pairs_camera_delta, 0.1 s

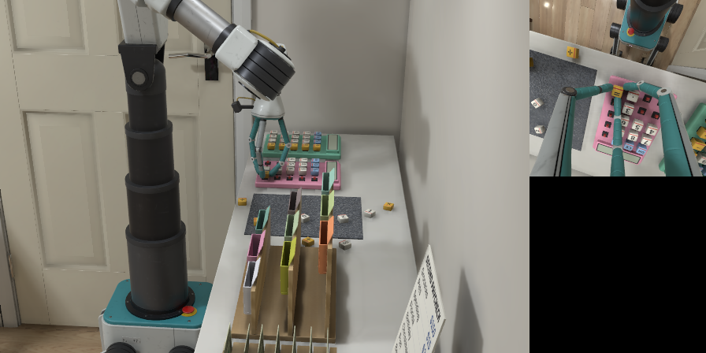R 0 -12 2007, -5 96 28, 33 -25 91, 22, tips 0 -17 200, 16 9 200, -15 8 200. Base. Camera 853, 0 -91 -41

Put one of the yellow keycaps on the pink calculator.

position x=+0 y=+3 z=+1 grip=-15 thumb thumb_x=+0 thumb_y=+3 thumb_z=-1 index index_x=-4 index_y=-2 index_z=-1 middle middle_x=+4 middle_y=-2 middle_z=-1 | base forward=+0 left=+0 turn_left=+0.0
